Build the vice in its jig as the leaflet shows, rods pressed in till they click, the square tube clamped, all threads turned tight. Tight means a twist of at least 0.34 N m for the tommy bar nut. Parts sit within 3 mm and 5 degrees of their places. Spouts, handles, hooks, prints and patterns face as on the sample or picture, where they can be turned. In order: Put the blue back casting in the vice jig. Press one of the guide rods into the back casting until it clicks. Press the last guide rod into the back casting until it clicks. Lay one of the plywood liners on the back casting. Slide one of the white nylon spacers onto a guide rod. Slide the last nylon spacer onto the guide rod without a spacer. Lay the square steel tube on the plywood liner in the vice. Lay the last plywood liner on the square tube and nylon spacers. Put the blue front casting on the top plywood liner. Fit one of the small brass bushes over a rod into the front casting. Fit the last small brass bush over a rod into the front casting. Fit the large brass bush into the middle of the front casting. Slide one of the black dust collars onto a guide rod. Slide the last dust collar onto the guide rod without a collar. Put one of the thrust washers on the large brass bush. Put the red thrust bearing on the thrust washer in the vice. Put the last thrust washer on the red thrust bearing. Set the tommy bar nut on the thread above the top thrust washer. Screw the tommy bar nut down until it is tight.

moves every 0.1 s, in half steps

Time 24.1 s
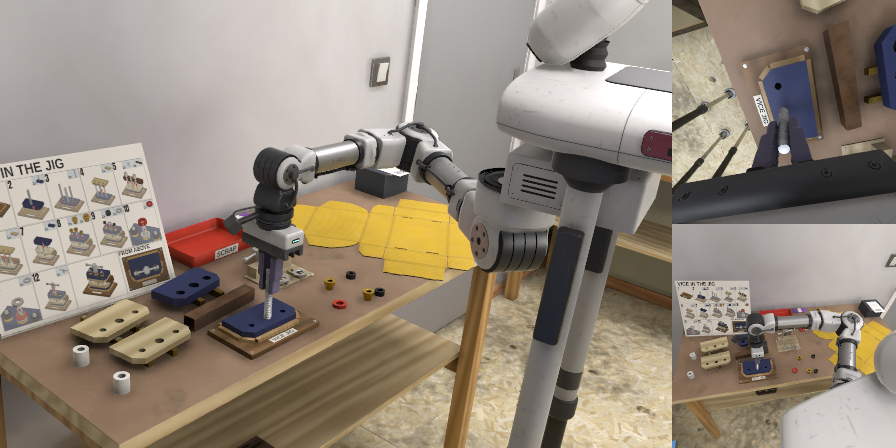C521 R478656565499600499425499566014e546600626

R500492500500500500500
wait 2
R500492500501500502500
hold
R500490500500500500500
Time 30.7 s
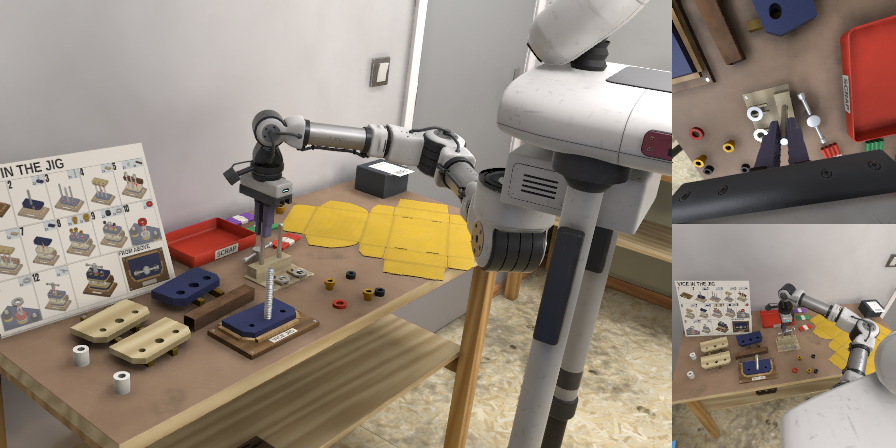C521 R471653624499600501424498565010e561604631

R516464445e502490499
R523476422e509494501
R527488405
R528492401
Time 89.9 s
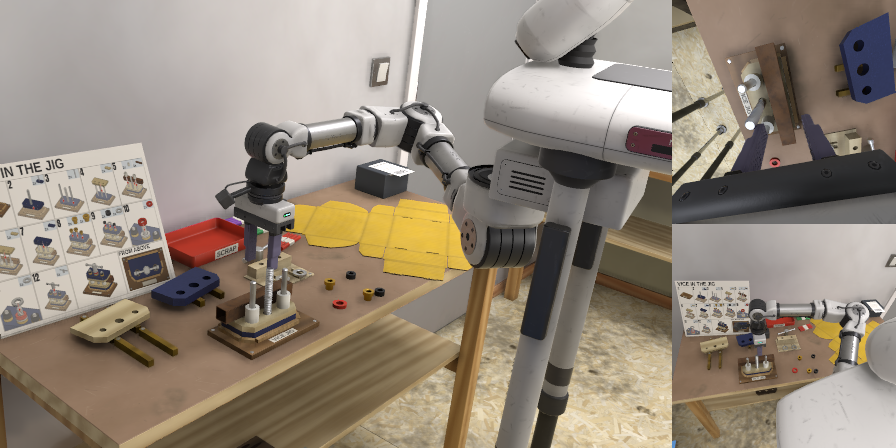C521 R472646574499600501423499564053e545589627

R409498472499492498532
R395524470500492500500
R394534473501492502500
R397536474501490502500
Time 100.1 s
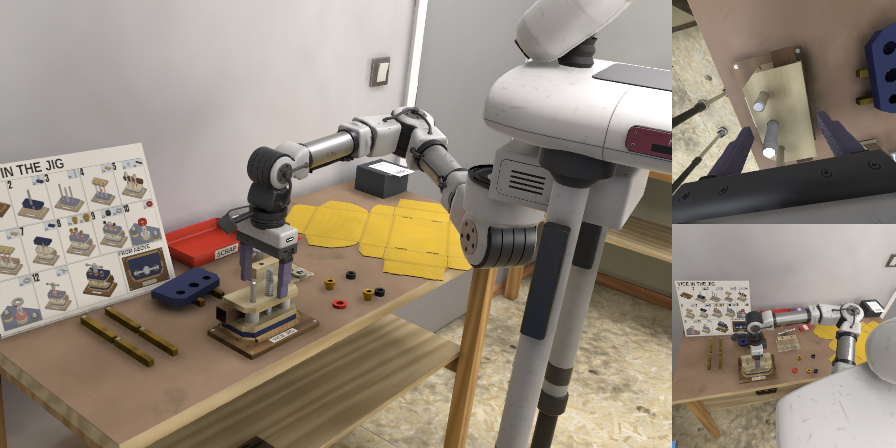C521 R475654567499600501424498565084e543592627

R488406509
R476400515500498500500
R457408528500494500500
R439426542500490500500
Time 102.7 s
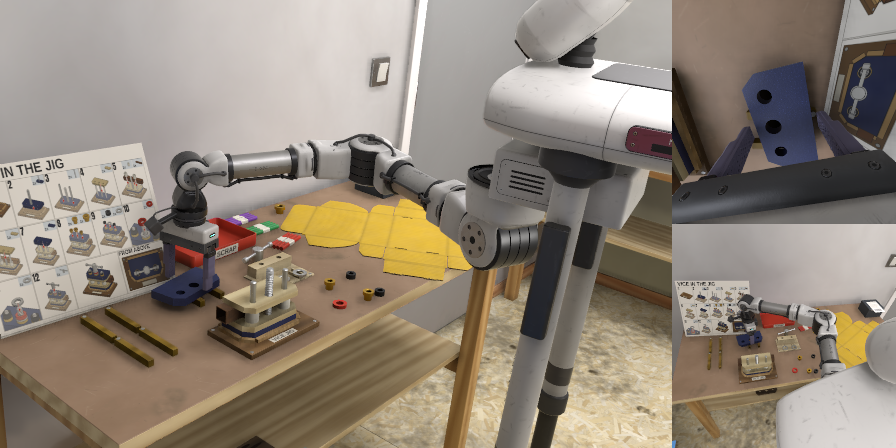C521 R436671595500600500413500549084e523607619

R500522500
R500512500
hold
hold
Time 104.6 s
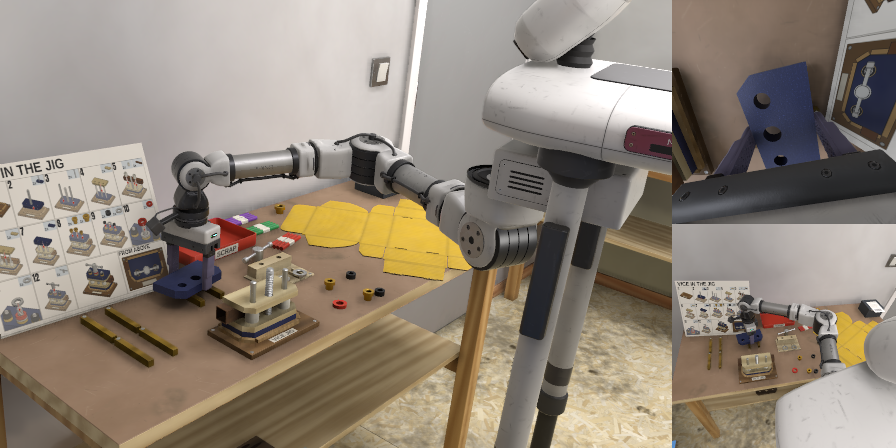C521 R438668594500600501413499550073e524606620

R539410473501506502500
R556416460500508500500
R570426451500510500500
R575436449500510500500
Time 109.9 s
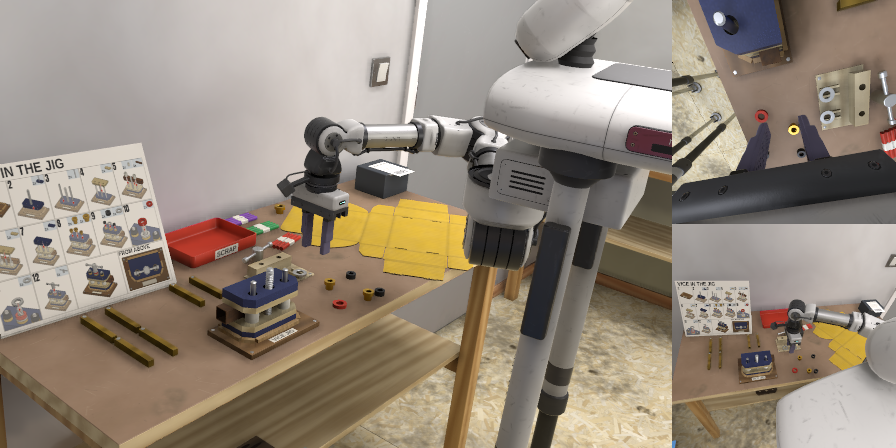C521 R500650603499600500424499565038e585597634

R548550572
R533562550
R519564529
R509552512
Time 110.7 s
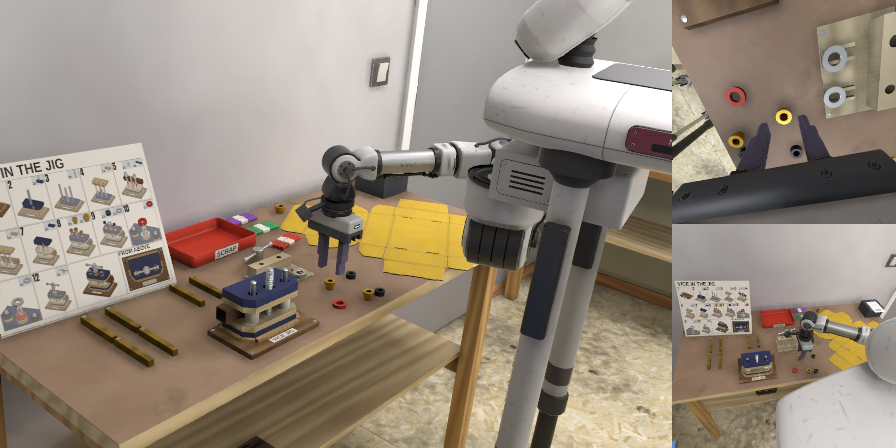C521 R508667615500600501424499565038e597606633

hold
R500516500
R500532500
R500538500
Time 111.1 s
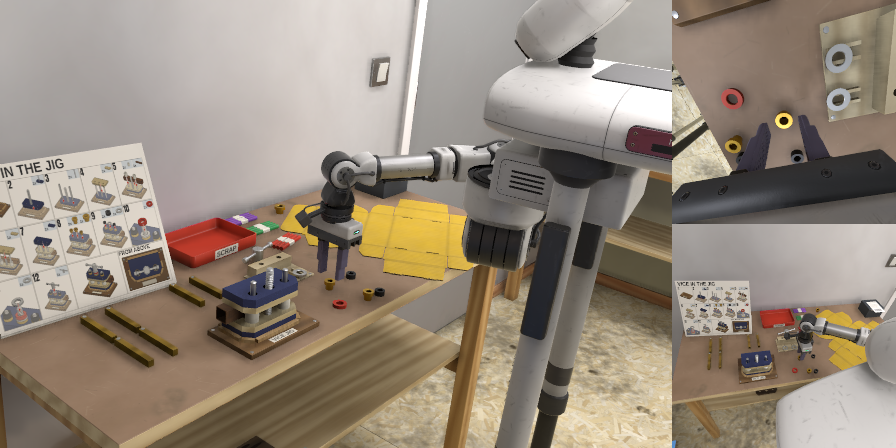C521 R508671615500600501424499565038e597607633

R500532500
R500518500
hold
R500500500
R500500500500502500462
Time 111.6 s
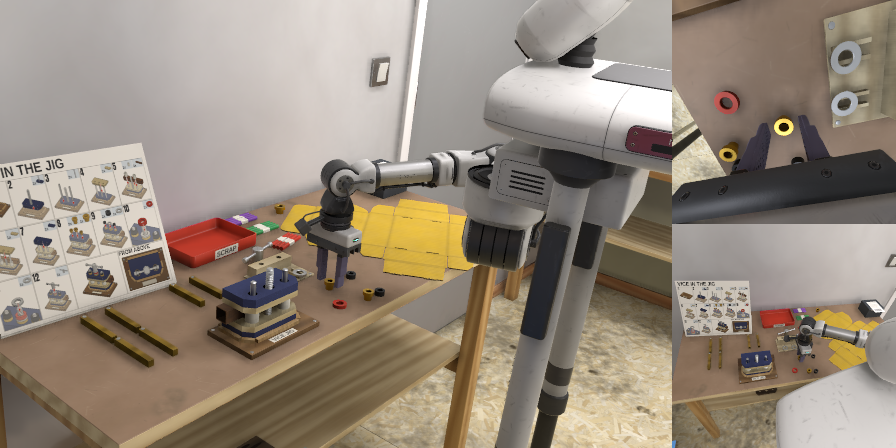C521 R508674615500600501424499565038e597609633

hold
hold
hold
hold
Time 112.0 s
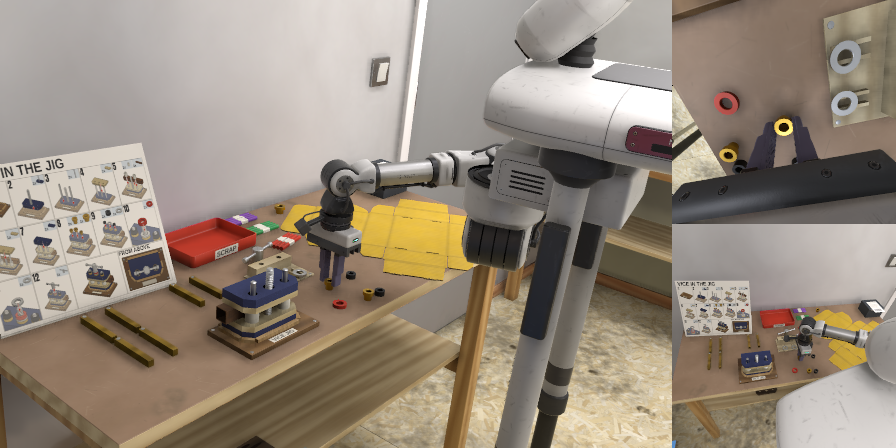C521 R508674615500600501425499566022e597609633

hold
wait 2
R500486500e500502500
R499468498
R497448492
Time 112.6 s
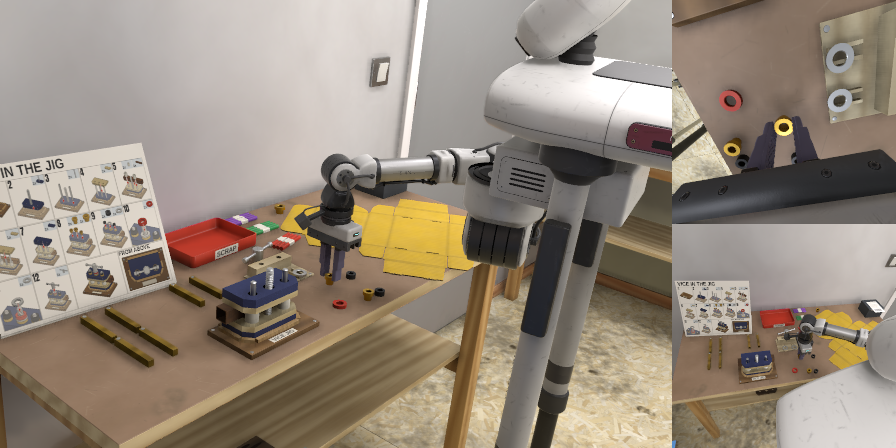C521 R508670615500600501425499566022e597609633

R492436484
R481426466
R472426446
R462438431
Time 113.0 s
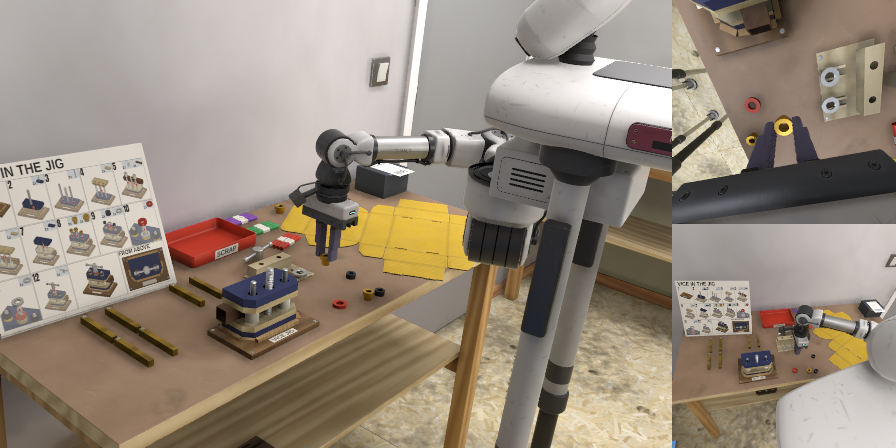C521 R504655607499600501425499566022e591601634

R457450422
R455458418
R455460416
R455462416
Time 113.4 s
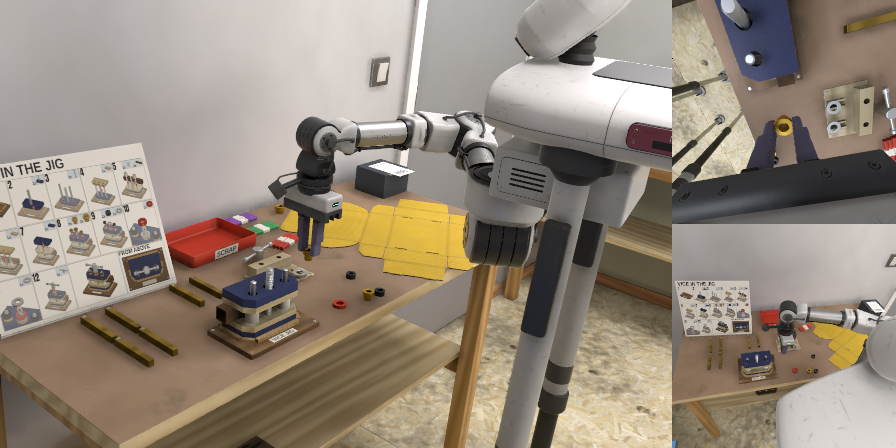C521 R495647592499600501425499566022e575594634

R455464418
R458470426
R465482438
R476496458
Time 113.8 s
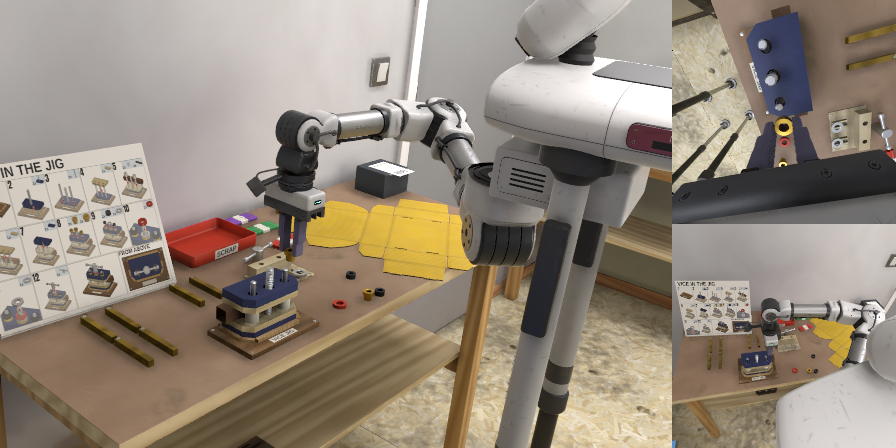C521 R486641575499600501425499566022e558588631

R487508475
R494508489
R499504496
hold
hold
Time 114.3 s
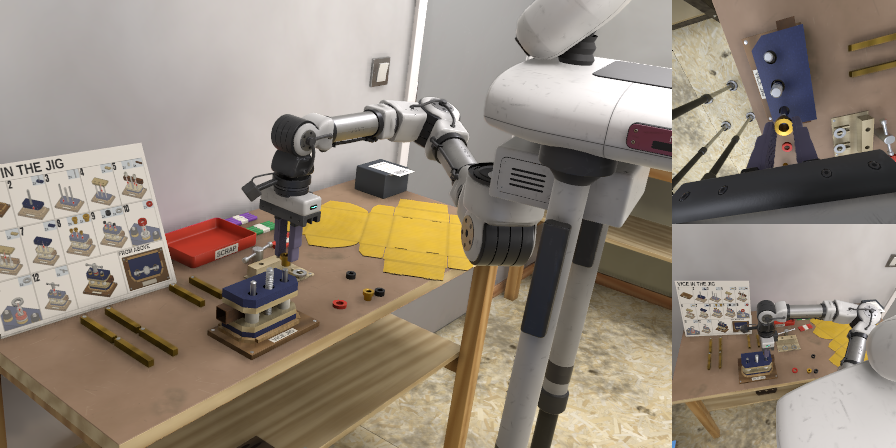C521 R485642573499600500425499566022e555587630

hold
R500504500
R500508500498500501500
R500512500
R500512500
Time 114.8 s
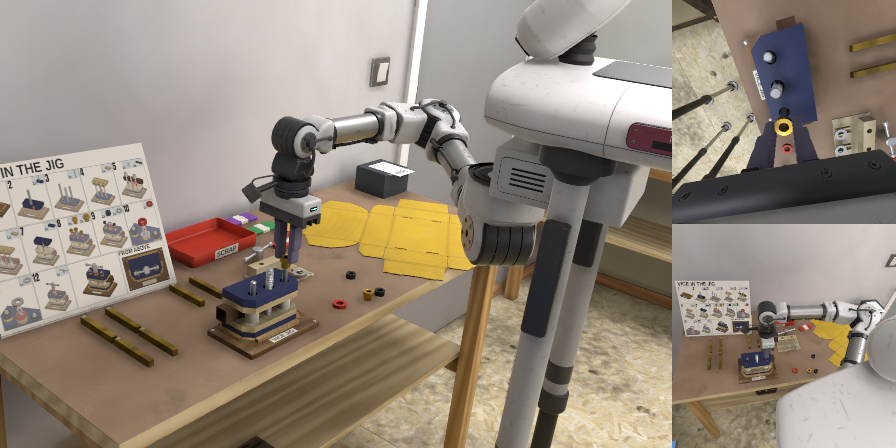C521 R485644573499600499425499566022e555588631

R500510500
R500508500
R500506500
hold
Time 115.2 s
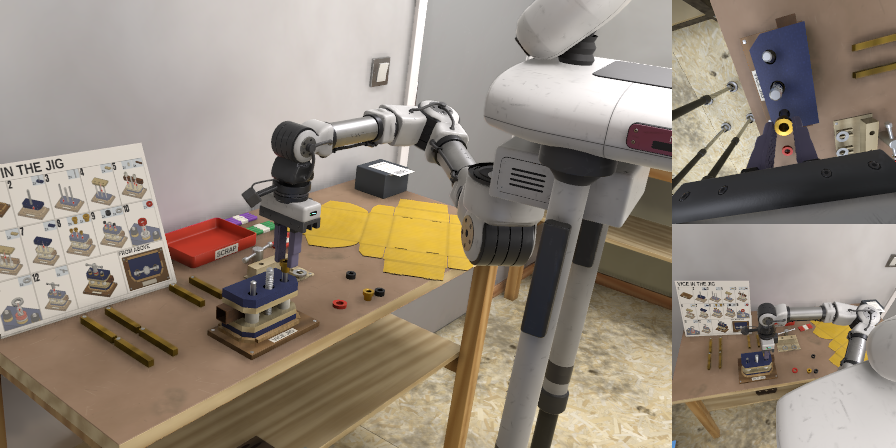C521 R485645573499600499425500566022e555589631

hold
hold
R500512500
R500526500
R500528500
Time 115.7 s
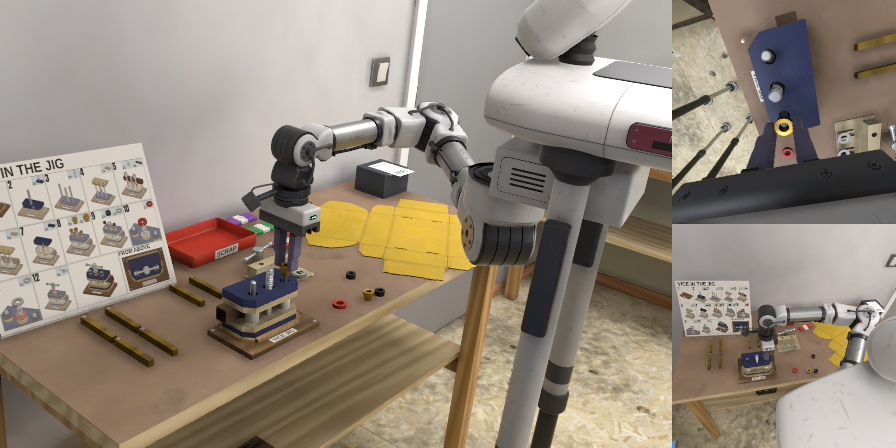C521 R485648573499600500425499566022e555590631

R500520500
R500514500
R500514500
R500516500
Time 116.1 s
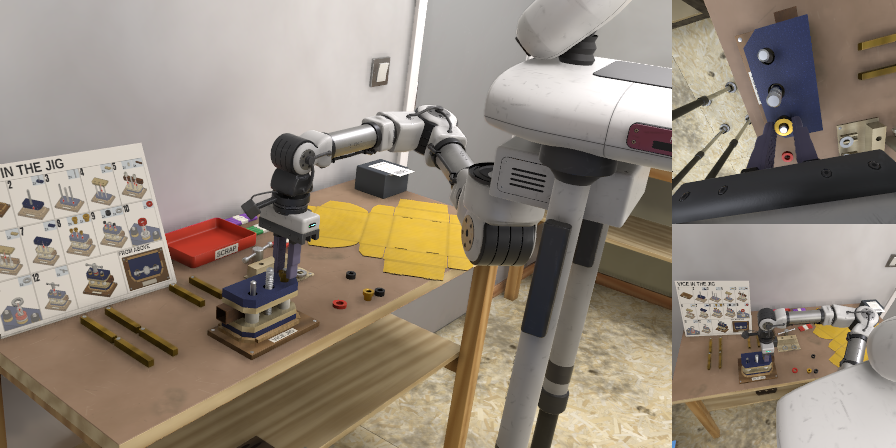C521 R485651573499600500425499566022e554592631

R500518500
R500522500
R500526500
R503528501
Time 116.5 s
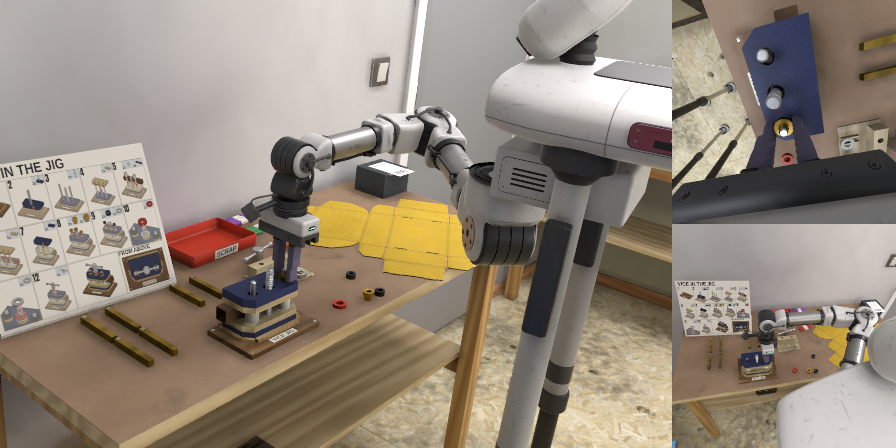C521 R484653573498600500425499566023e554593631

R503528501
R503528501
R500528500
hold
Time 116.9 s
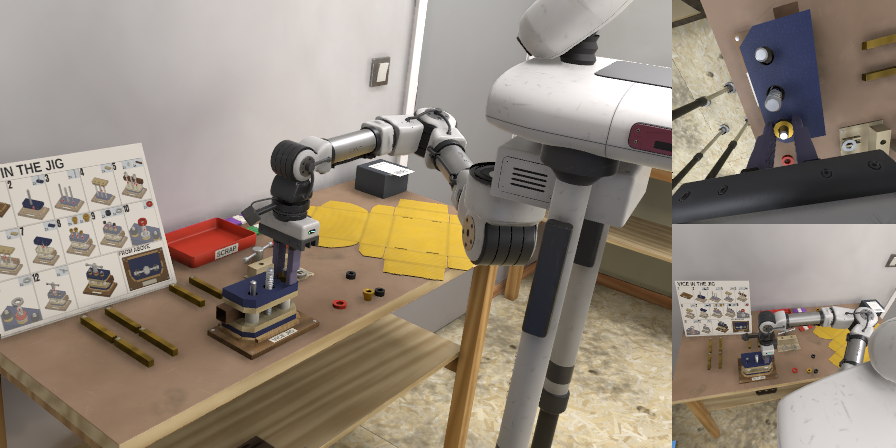C521 R485654573499600500425499566022e554593631

R501526502
R501516502
R501504502
R501502502
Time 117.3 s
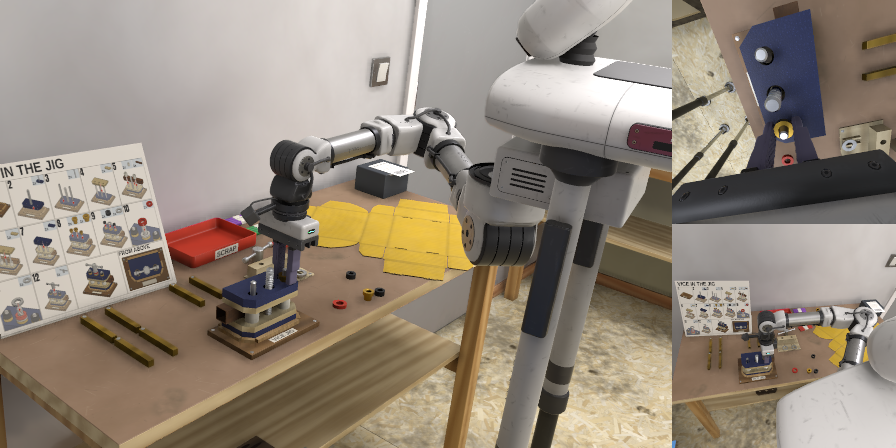C521 R485654573499600500425499566022e554593631

hold
hold
R500502500500500500512
hold
hold
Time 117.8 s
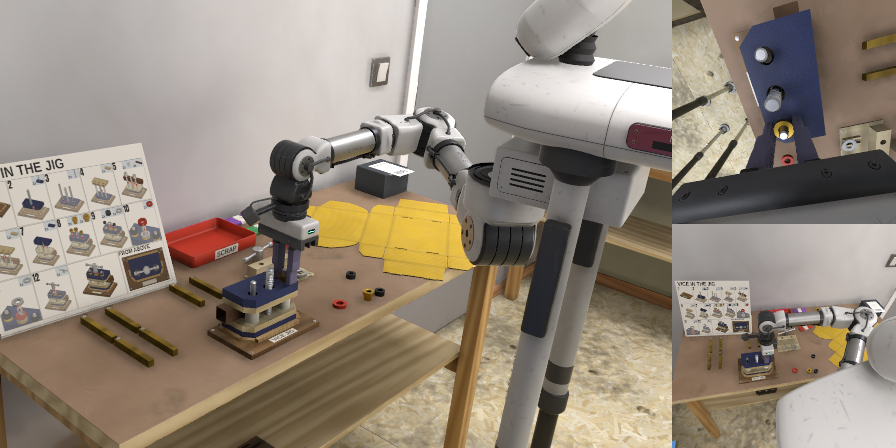C521 R484654573499600500425499566030e554593631

hold
hold
hold
R502494499
R502488499
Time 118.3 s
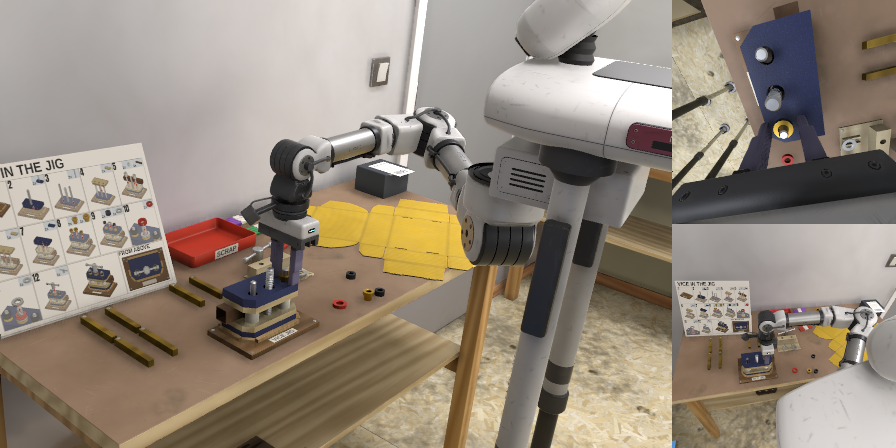C521 R485653573499600500425500566034e554593631

R500484500
R500486500
hold
R500498500
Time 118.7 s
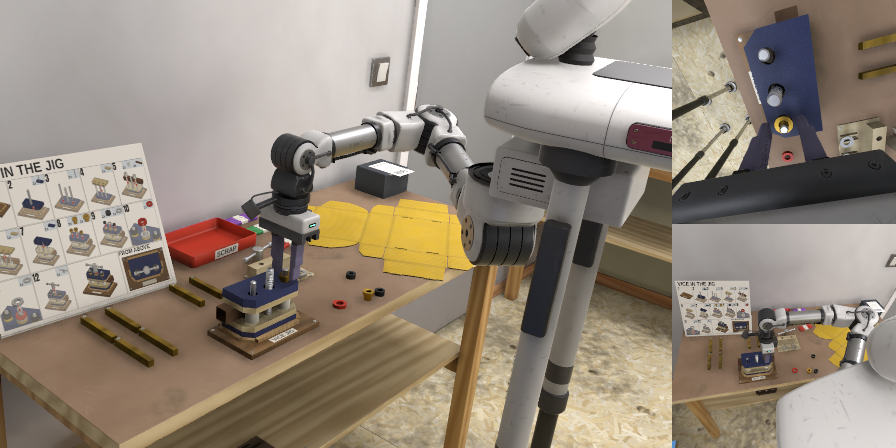C521 R485651573499600500425499566034e554591631

R500500500502500499479
hold
hold
hold
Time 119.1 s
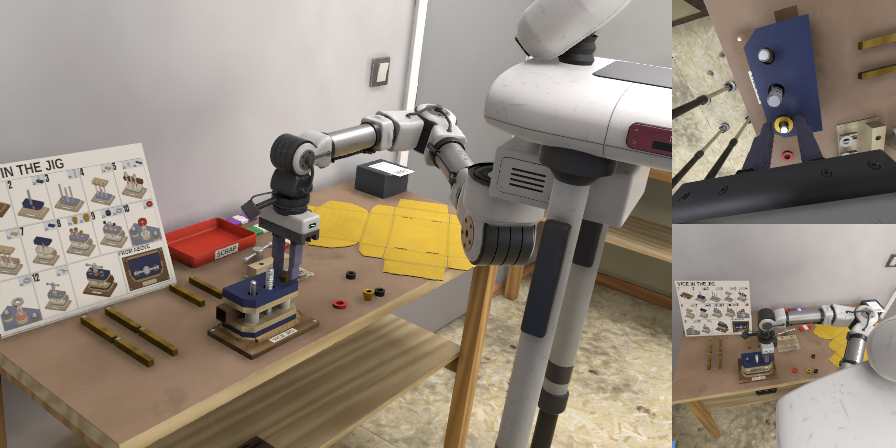C521 R485651573499600501425499566023e554591631

hold
hold
hold
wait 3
R500508500
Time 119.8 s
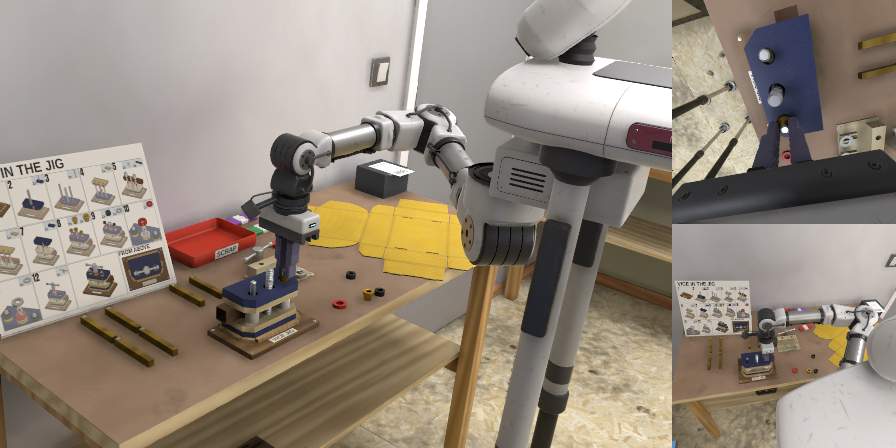C521 R485651573499600501425499566013e554591631

R500512500
R500518500
R500524500
R498530501
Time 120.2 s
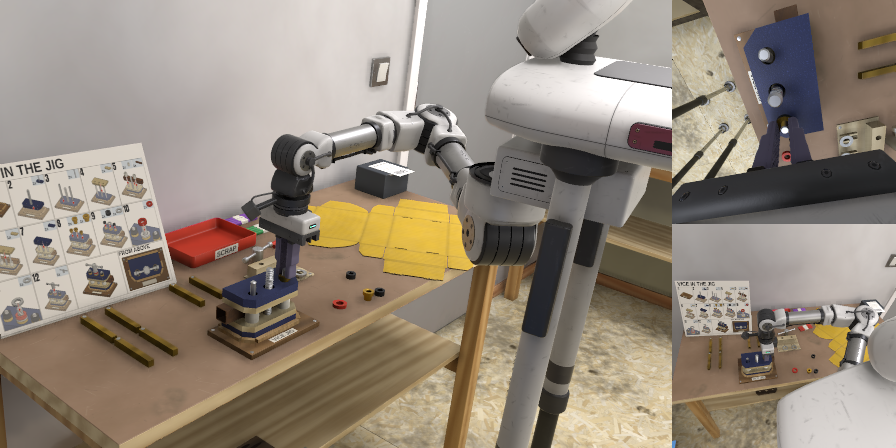C521 R485652573499600501425499566013e554591631

R500532500
R500532500
R500536500
hold
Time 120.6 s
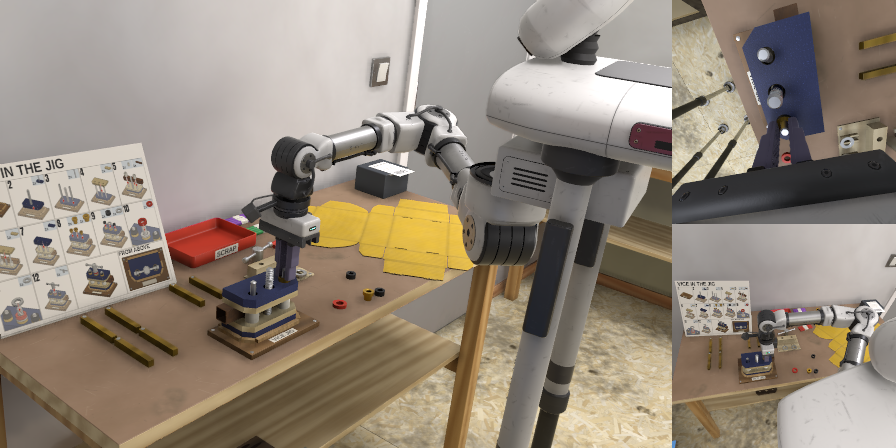C521 R485652573498600501425498566013e554592631

hold
R500526500
R500516500
R500506500
R500496500
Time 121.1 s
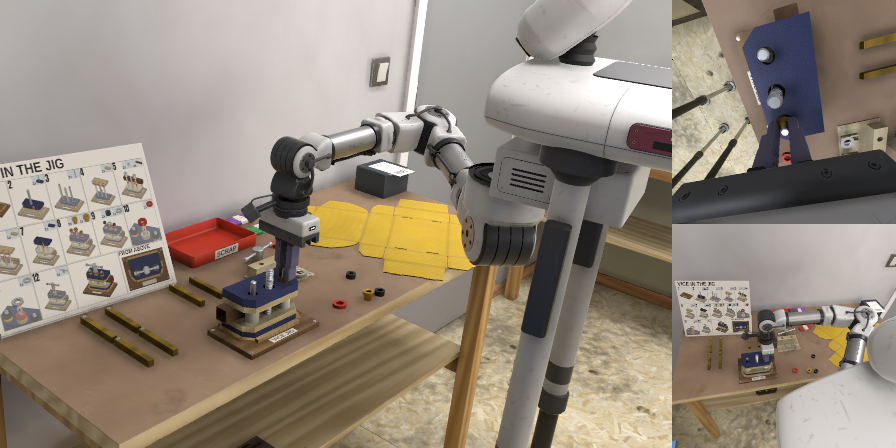C521 R485652573499600501425499566013e554592631

R500494500
hold
hold
hold
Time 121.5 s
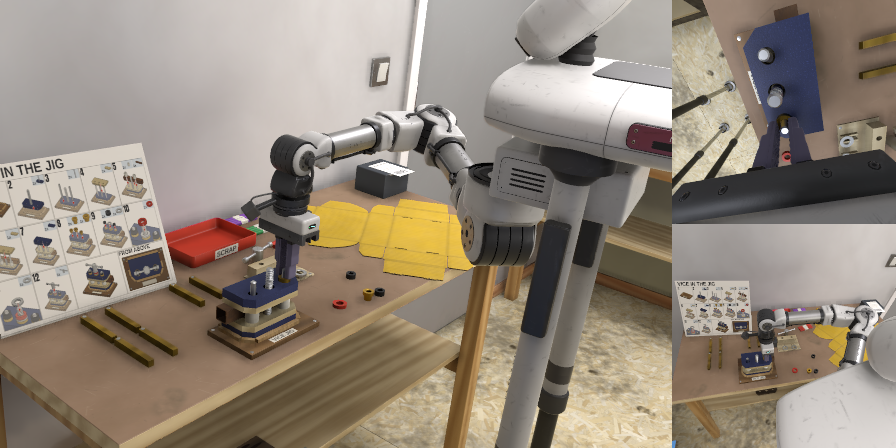C521 R485651573499600501425499566013e554591631

R500484500
R501468502500500500525
R507452508
R519452517
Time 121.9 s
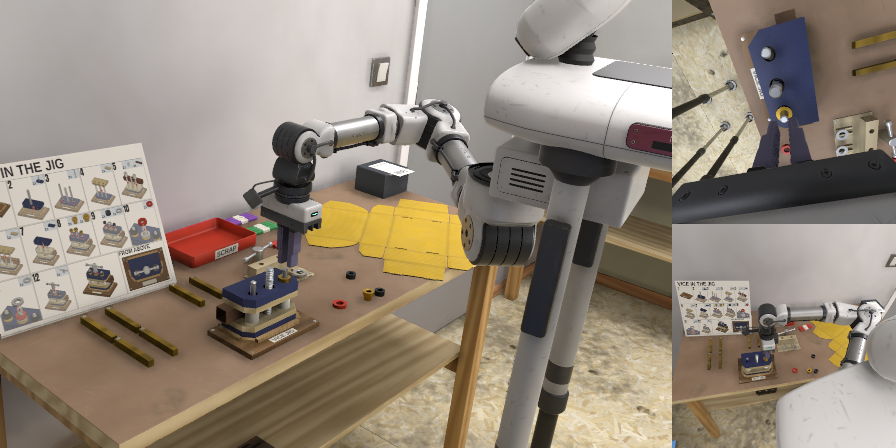C521 R486644574499600501425499566013e555589631

R545480535
R570516551e594528519
R582538562
R583544564
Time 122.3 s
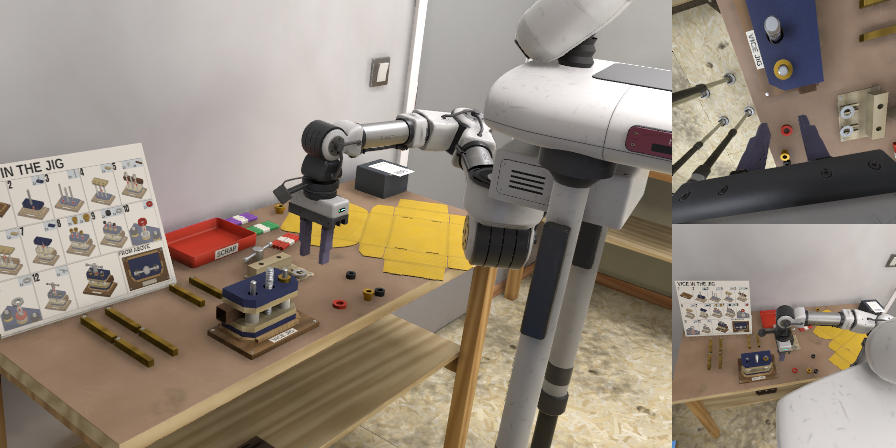C521 R500647585499600500425499566038e573592634

R583544564
R584546561
R582546562499500498500
R579546560
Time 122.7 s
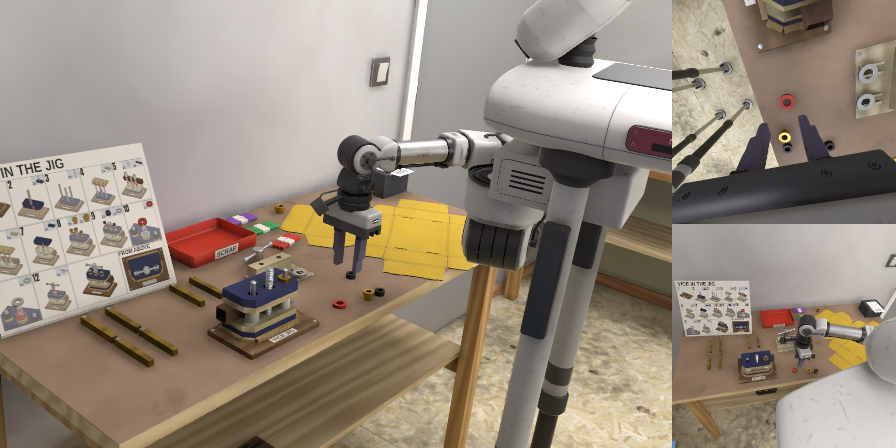C521 R515656596499600500425499566038e598601632

R570544553
R559544545
R538538529
R519530517
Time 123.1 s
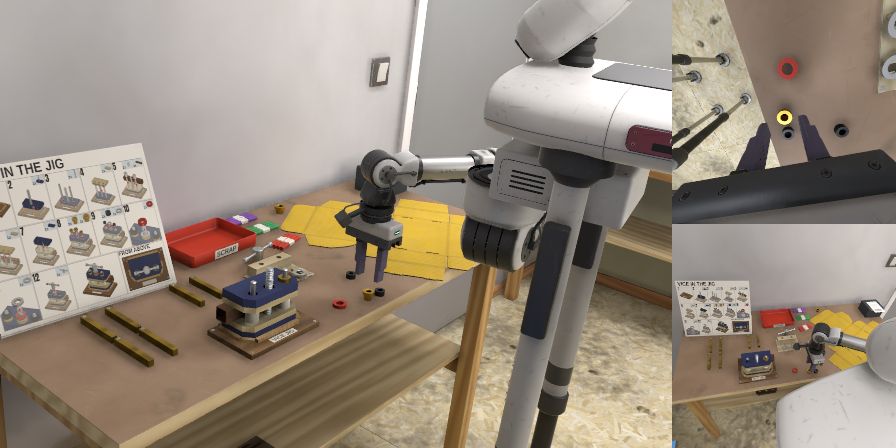C521 R528665606500600500425500566038e616607626

R506516506
hold
hold
hold
R500516500
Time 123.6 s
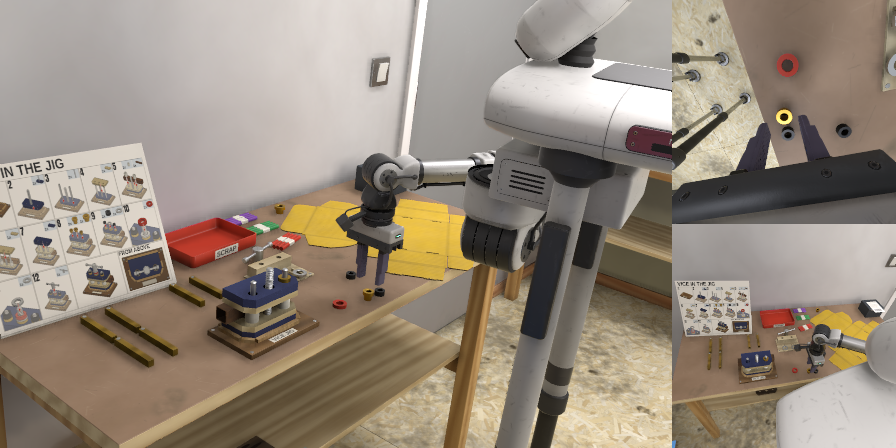C521 R529667606500600500425500566038e617608626

R500532500
R500538500
R500532500
R500520500
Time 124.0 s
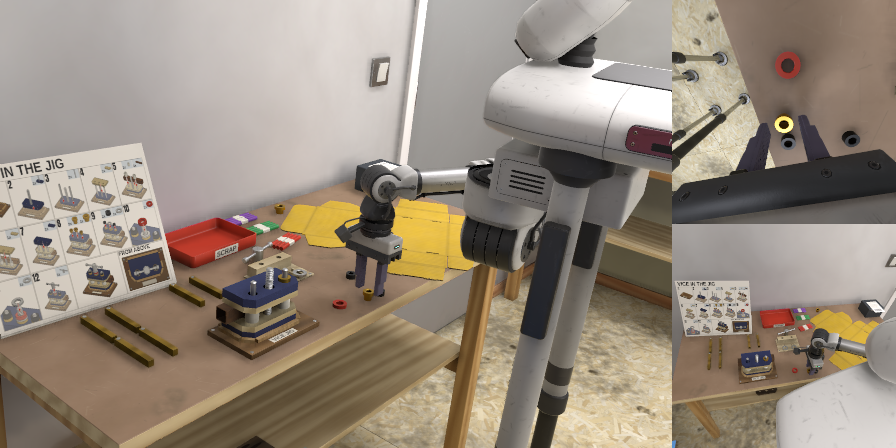C521 R529673606500600500425500566038e617611626

hold
hold
R500500500500500500462
hold
hold
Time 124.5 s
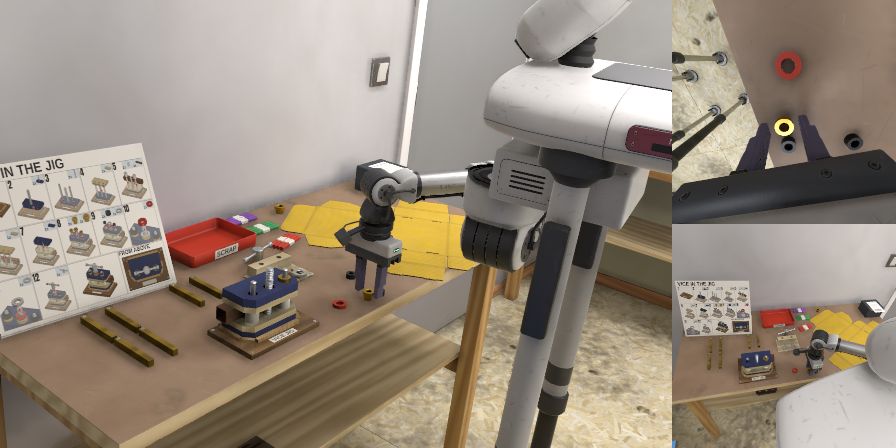C521 R529674606500600500425500566038e617611626

hold
hold
hold
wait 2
R500484500
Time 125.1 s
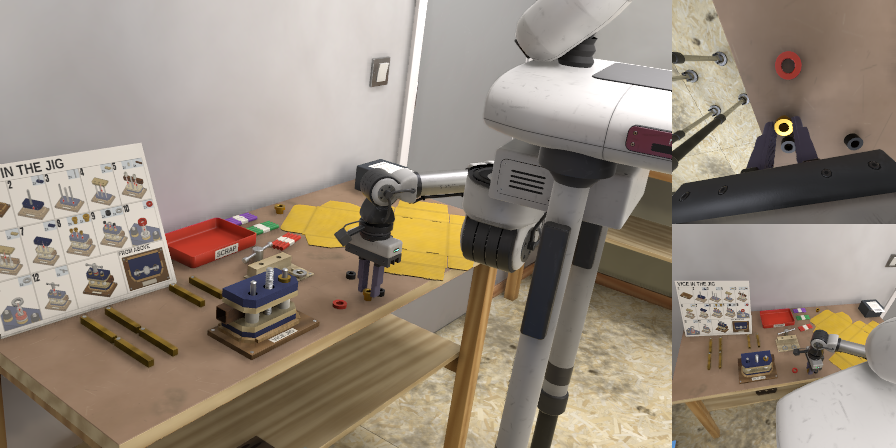C521 R529674606500600500425500566022e617611626

R497464499
R491440493
R479426482
R460422466
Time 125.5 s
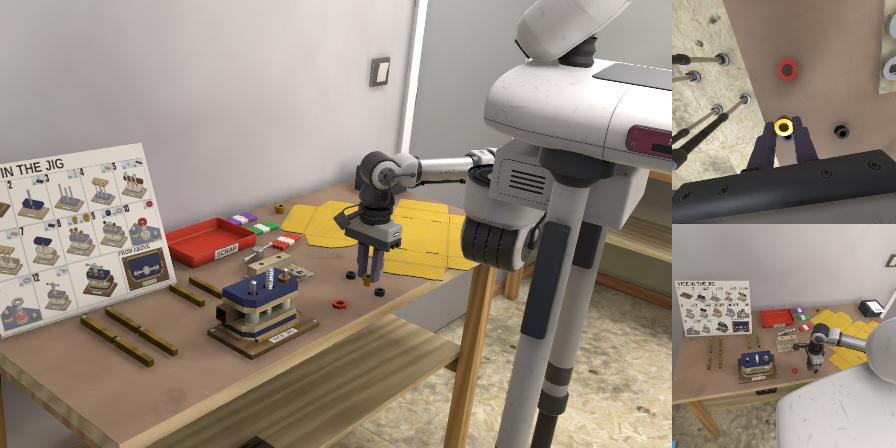C521 R526663605500600500425500566022e614606627

R444430450
R429444439
R422454433e380464527
R420460431e376464517
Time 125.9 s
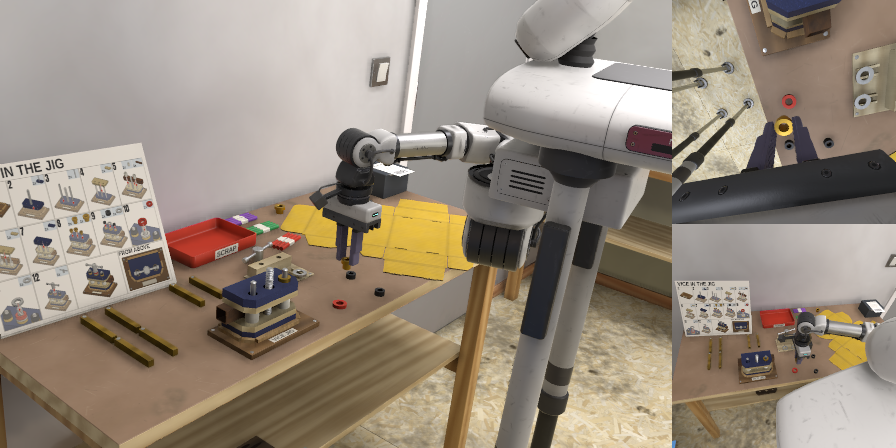C521 R513651593500600500425500566022e593596633

R420462431e377464507
R419462429e375464496
R419462429
R417462430
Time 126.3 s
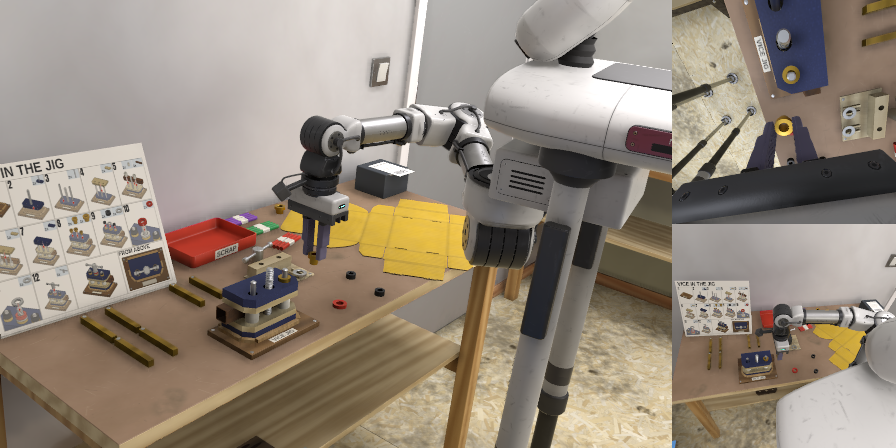C521 R498643580500600500425500566022e567589632

R418462432
R419464429
R420472431
R432498442
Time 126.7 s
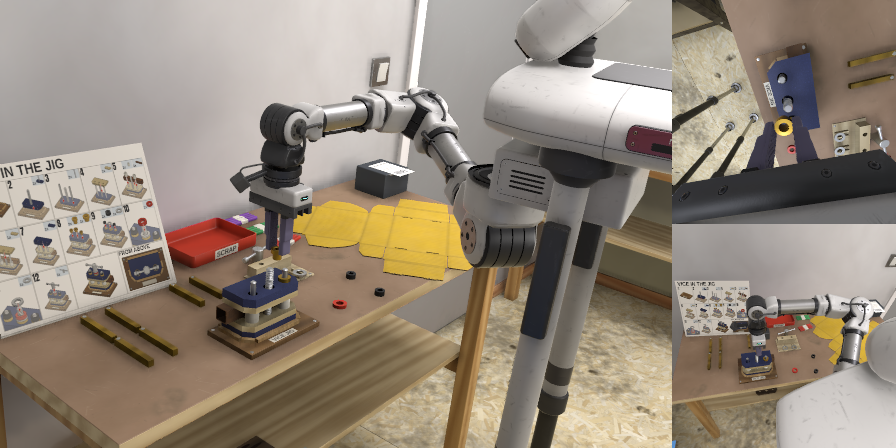C521 R479635563500600500425500566022e544582625

R448526455
R470540475
R488536490
R499520498
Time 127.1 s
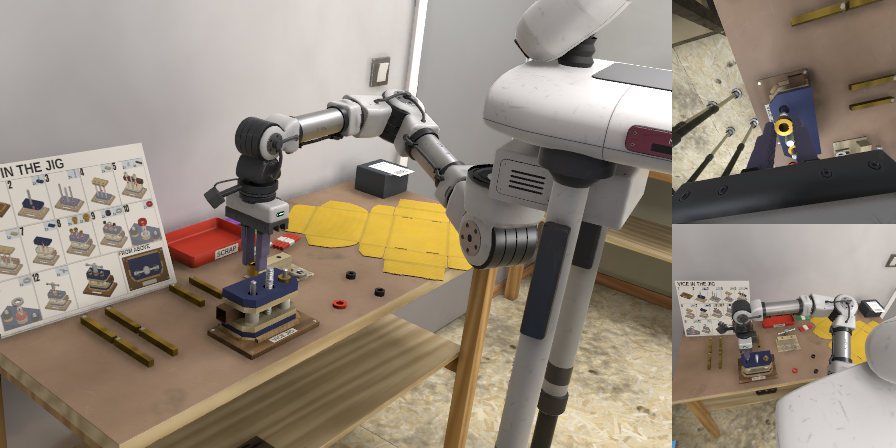C521 R471641557500600500425500566022e535584621

hold
hold
R500500500
R500504500
R500508500499500503500
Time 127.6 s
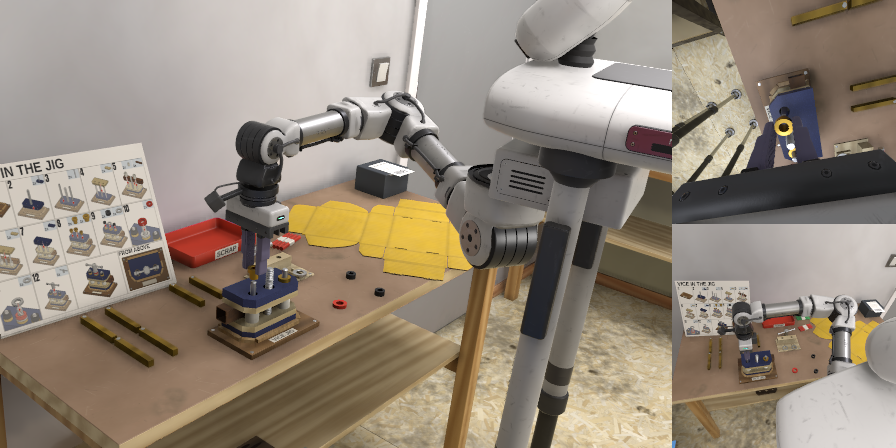C521 R471643557500600500425500566022e535584621

R500510500
R501510502
R500510500
R500510500
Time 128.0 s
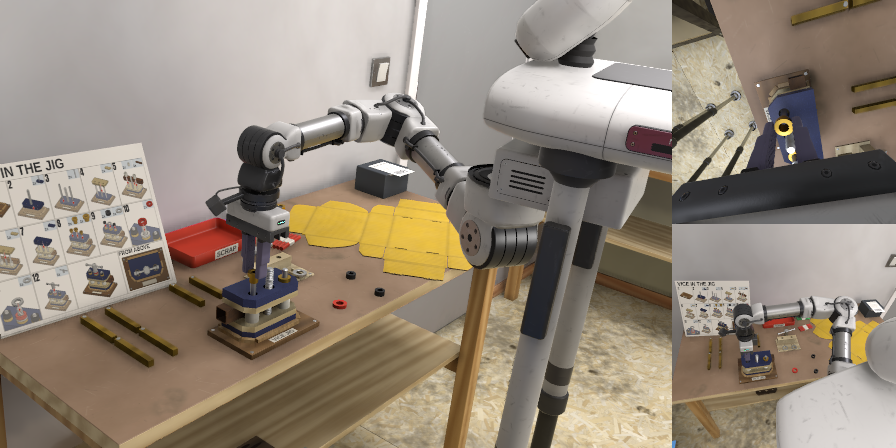C521 R471645557498600499425499566022e535585622

hold
R500502500
hold
hold
R500514500
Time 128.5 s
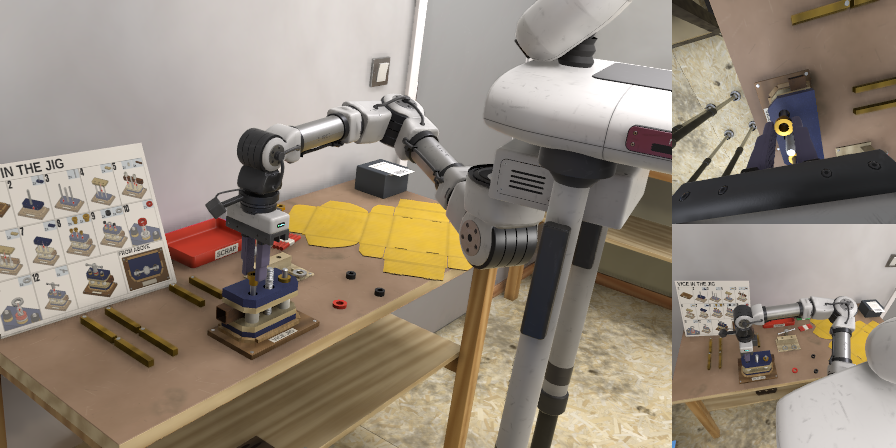C521 R471646557498600499425499566022e535586622

R500526500
R500528500
R500520500
R500516500
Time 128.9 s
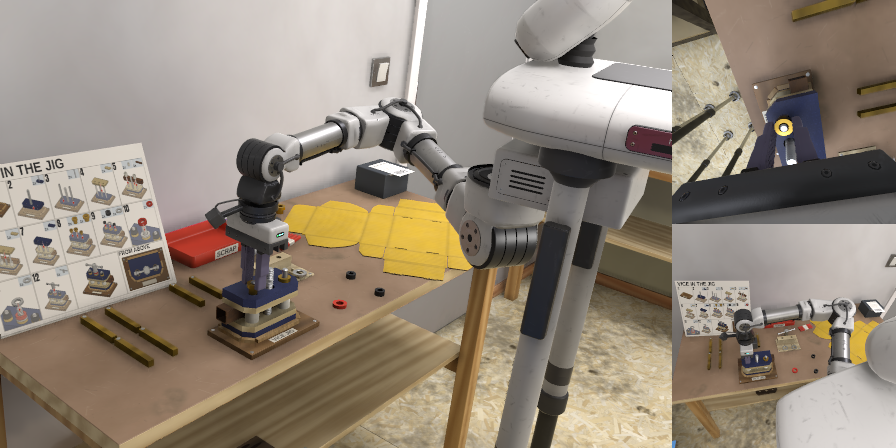C521 R471651557499600499425499566022e534588622

R500514500
R500516500
R500520500
R500522500
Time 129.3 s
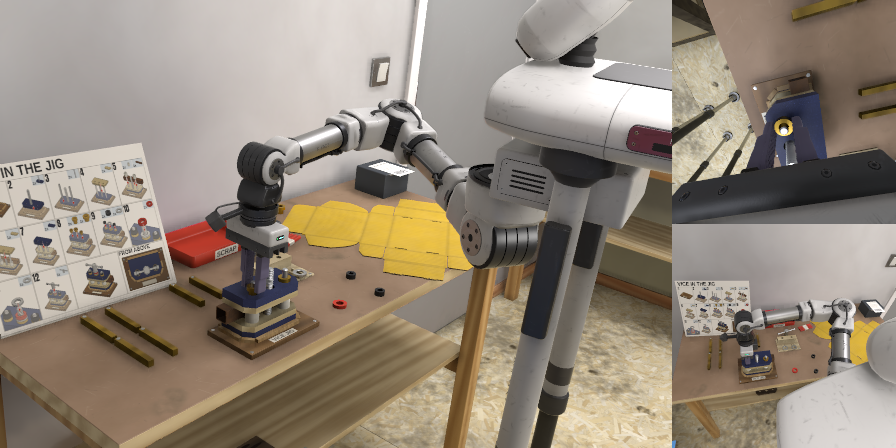C521 R471652557498600499425499566022e534588623

R500526500
R501528502
R501530502
R503528501
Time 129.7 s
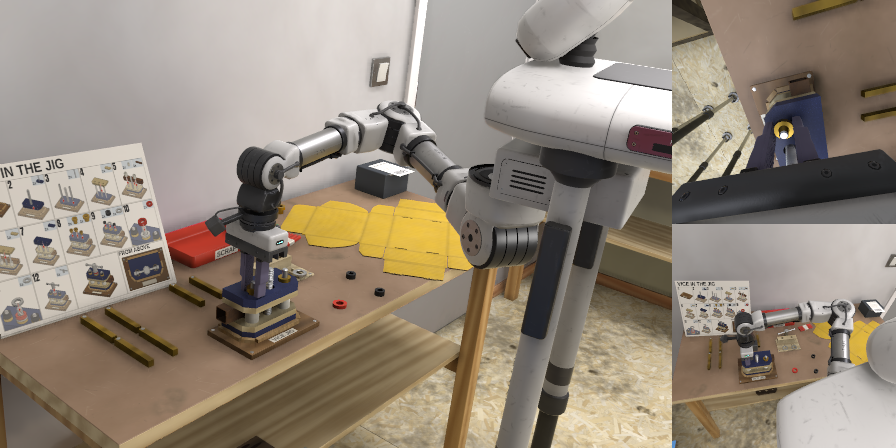C521 R471654557498600499425499566023e534589623

R501528502
hold
R501528502
R501516502
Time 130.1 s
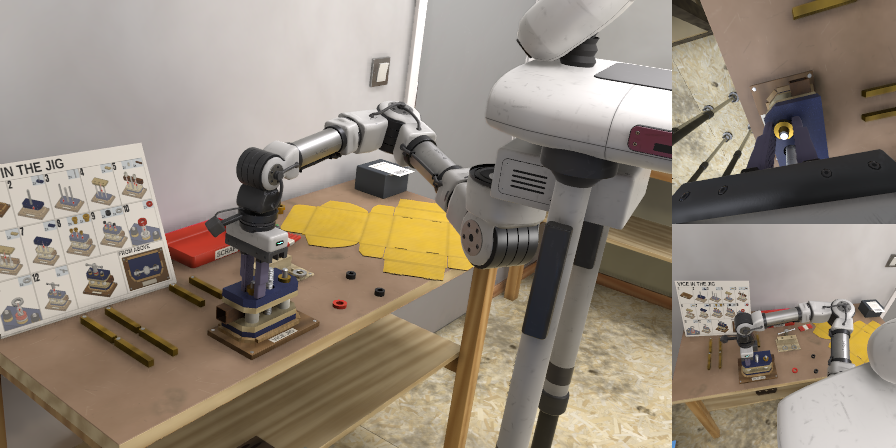C521 R471654557498600499425499566022e534590623

R501504502
R501502502
hold
hold
R500502500502500499512
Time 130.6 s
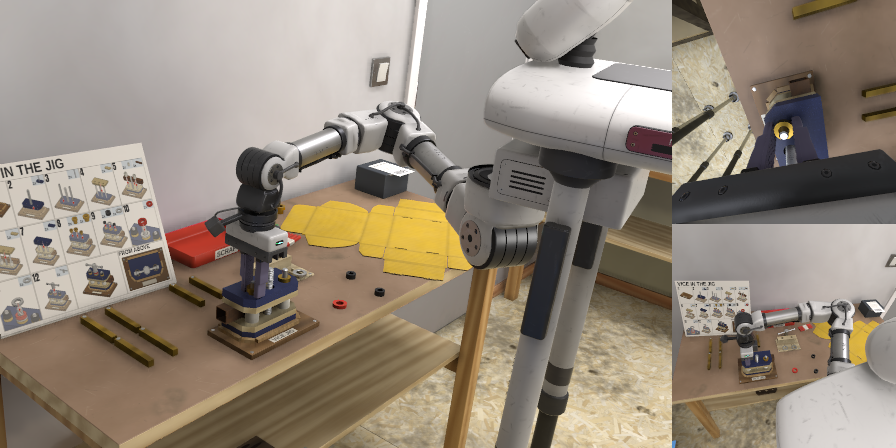C521 R471654557498600499425499566022e534589623

hold
hold
hold
hold
